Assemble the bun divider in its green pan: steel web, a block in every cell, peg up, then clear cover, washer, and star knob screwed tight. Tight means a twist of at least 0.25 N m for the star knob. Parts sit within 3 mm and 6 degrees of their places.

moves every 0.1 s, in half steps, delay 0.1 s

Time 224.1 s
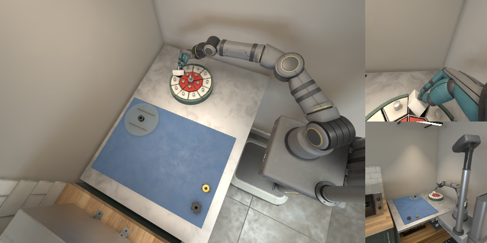C568 R484685401449581470450500586000t513530604i513546606m505537562e588641353

R522494490516472478500
R510498495519468473500
R503498497521466473500
R503498499523464474500
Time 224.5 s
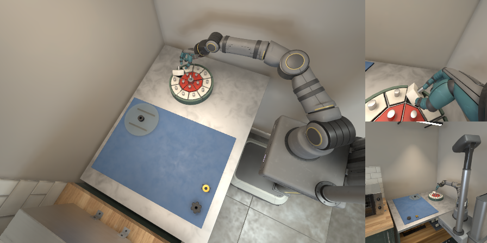C568 R488684400464589471438500578015t513520604i513558605m505537562e591638353

R503496499525464475500
R501498496527464475500
R501498496529466476500
R501498498528466478500
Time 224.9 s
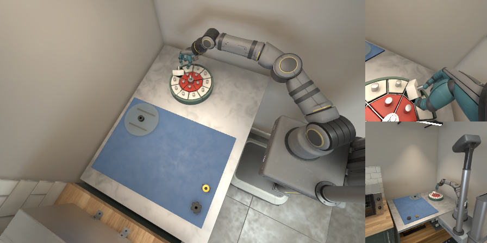C568 R489684399482596479423500564015t513520604i513559605m505537562e585639351

R503498499530466480500
R503498499532464481500
R503500499533464483500
R503498499532466485500
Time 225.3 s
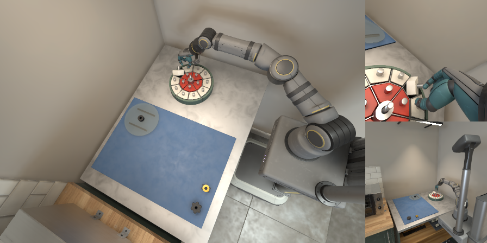C568 R490684400497600494412500547015t513520604i513559605m505537562e581639349

R503500499534466486500
R502500501533466488500
R500502500533464490500e515498505
R500500500534464492500
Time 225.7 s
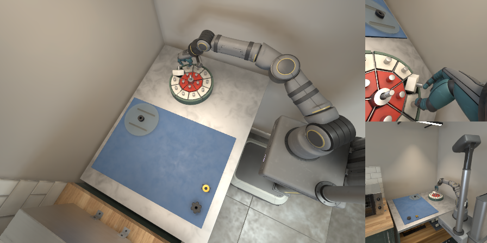C568 R490684400504599513404500529015t513520604i513559605m505537562e582637349

R499500502536466493500
R501500504535466495500
R496500511531470495500
R493502521524476497500
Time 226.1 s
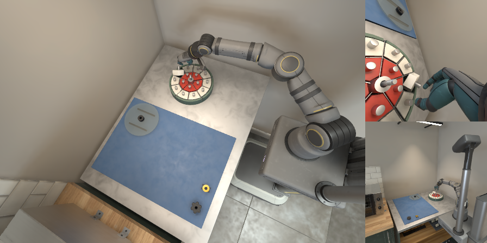C568 R490684401503594533400500509015t513520604i513559605m505537562e584636350

R491502520517484499500
R493502515
hold
R499500502
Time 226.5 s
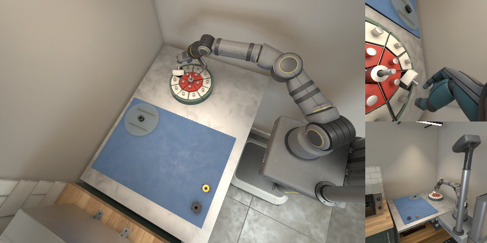C568 R489684404500591542400500500015t513520604i513559605m505537562e584637350

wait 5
R499500497
hold
hold
hold
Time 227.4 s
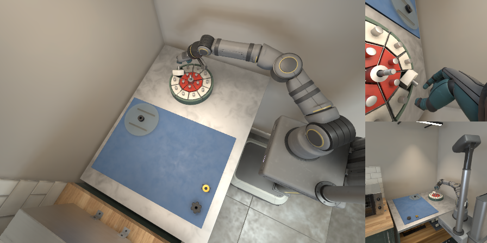C568 R489685404500591542400500500015t513520604i513559605m505537562e584638350

hold
B505504500
B514511500
B522517500
R494502498 B521517500
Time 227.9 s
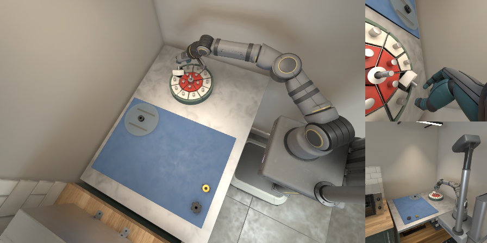C568 R487684404499591542400499500015t513520604i513559605m505537562e581638349

B512510500
hold
hold
hold
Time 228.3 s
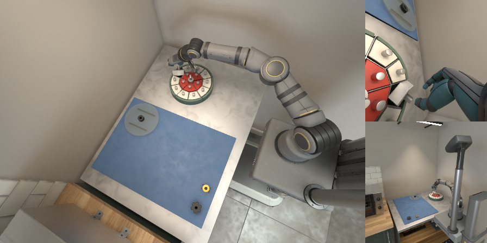C568 R478685402500591542400500500015t513520604i513559605m505537562e574637348

hold
R497502501
R499504502
R499510502
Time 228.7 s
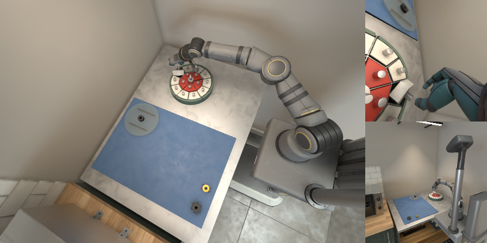C568 R479685402500591542400500500015t513520604i513559605m505537562e574638348

R500514500
R500516500
R500514500
R500510500
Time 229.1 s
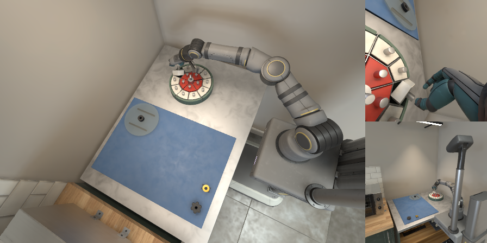C568 R479687402500591542400500500015t513520604i513559605m505537562e574638348

R500506500
hold
hold
hold
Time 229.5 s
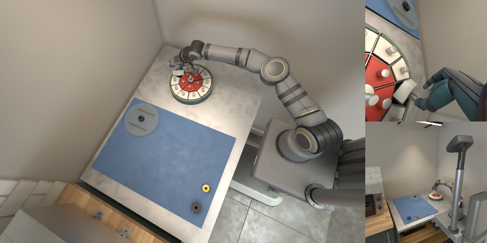C568 R479688402500591542400500500015t513520604i513559605m505537562e574639348

R501510504
R501522511
R501532515
R501534515t500503500i500499500
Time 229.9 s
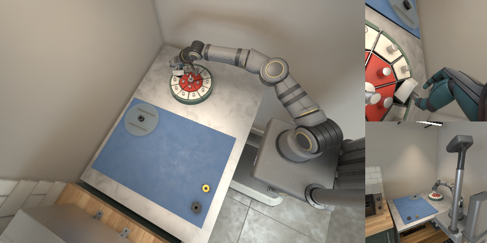C568 R479690403500591542400500500015t513520604i513559605m505537562e574640348

R503528511t500505500i500496500
R501520509
R501512504t500504500i500496500
Rt500504500i500496500
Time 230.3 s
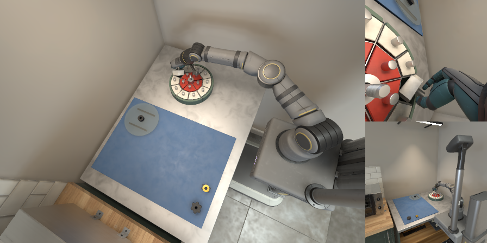C568 R479695405500591542400500500010t513524604i513555605m505537562e573643348

Ri500496500
Rt500499500i500496500
Ri500496500
Ri500496500
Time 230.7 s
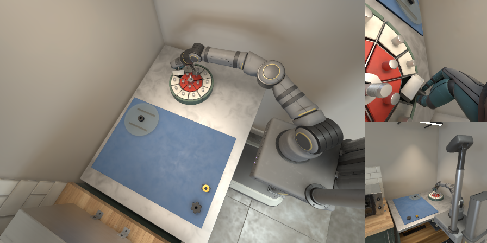C568 R479695405500591542400500500007t513525604i513551605m505537562e572644348

Rt500502500i500499500
Rt500505499i500497499m500500499
Rm500500497
Rt501505499i501496499
R500494500m500500497
R500484500m500500498
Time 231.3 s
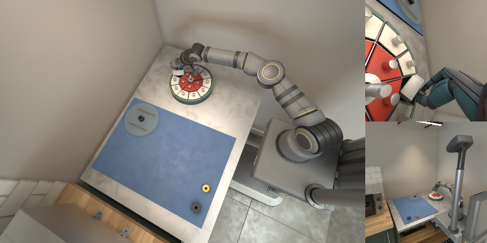C568 R479695405500591542400500500005t513526604i513550605m505537560e572644348

R501474498t500504499m500500498
R502468494
R502466488
R502468482
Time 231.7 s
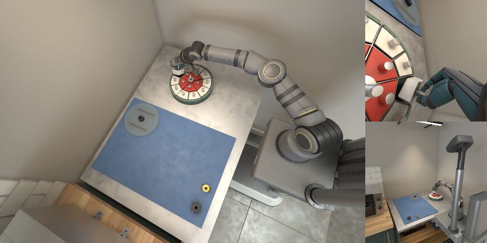C568 R479692405500591542400500500005t513526604i514550605m505537558e573642348

R502470480
R504476480
R503482484
hold
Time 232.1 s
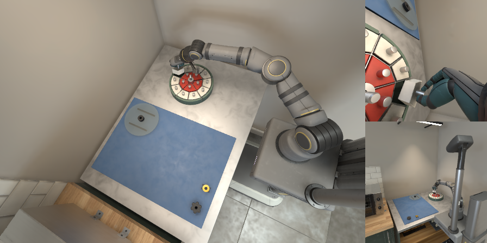C568 R480687402500591543400500500005t513526604i514550605m505537558e575638348

hold
R501498498498498499500
hold
hold
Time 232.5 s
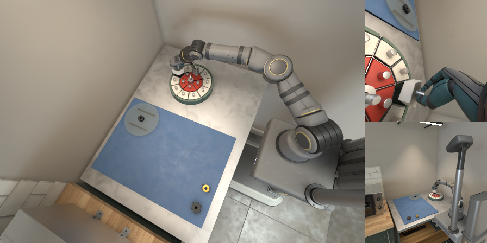C568 R480686401500591542400500500005t513526604i514550605m505537558e576636348

hold
R501502498508498501500
R501506496516494501500
R501508496522490503500e521488507
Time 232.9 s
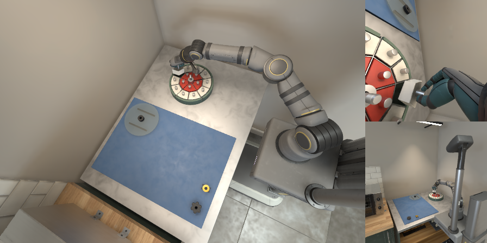C568 R480687401499590544400500499005t513526604i514550605m505537558e576636348

R501508496524488504500
R501508496526488504500
R502510494526488504500
R502510494526488504500
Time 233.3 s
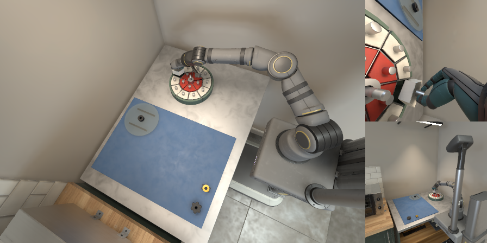C568 R480688401495583556400499492005t513526604i514550605m505537558e579634349

R502510494523488506500
R502508494520490504500
R502508494514492502500
hold
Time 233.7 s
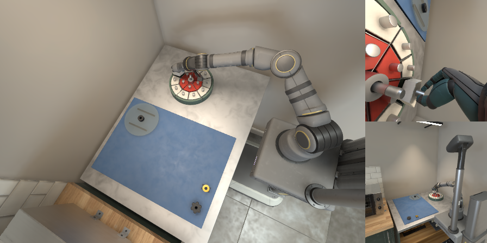C568 R480689400489575566401497486005t513526604i514550605m505537558e580630348

R501502498
hold
hold
R502500501502500501500
